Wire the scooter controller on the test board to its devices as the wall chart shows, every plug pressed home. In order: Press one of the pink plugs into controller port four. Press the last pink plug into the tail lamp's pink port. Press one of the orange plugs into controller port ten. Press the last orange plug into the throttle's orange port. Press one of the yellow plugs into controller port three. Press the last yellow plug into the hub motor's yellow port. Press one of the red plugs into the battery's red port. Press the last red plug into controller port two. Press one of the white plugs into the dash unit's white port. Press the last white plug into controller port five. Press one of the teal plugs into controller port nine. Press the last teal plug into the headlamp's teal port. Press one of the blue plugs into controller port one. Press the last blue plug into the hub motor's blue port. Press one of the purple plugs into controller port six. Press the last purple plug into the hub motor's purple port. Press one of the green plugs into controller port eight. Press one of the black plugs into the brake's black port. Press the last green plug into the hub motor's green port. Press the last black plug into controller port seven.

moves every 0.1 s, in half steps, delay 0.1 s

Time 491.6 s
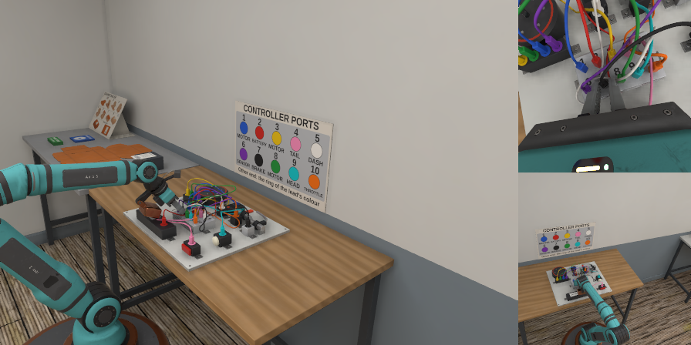C519 R429662601550580533554500416016

R502496501
hold
hold
hold
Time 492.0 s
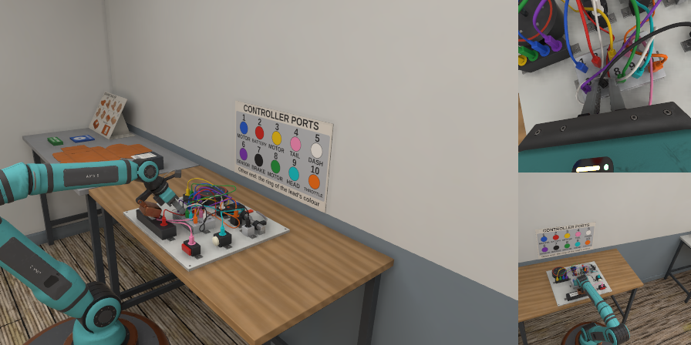C519 R429662601549581532554500416016

R500496500501500498510
R500496500501500498503
R500490500
R497482498
R492464495501502498500
R488446490501506498500
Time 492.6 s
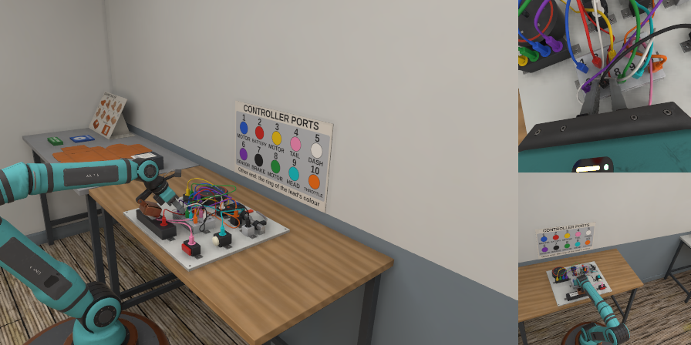C519 R429661602550581532554500416019

R484428487503516495500
R484418488505530492500
R487418490507544485500
R493428492508554482500
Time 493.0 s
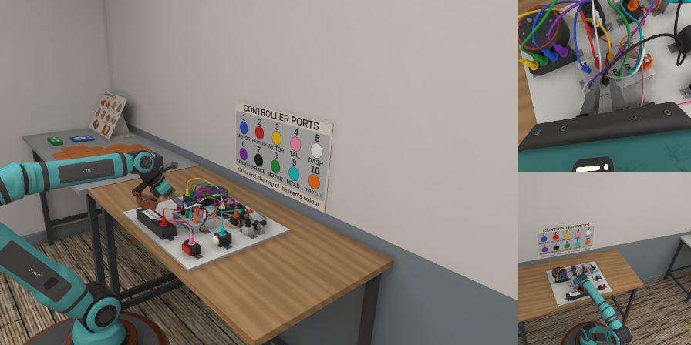C519 R427652600553579530549500413019

R496434494507562477500
R500440496506568474500
R499438496505574470500
R499442496503580466500
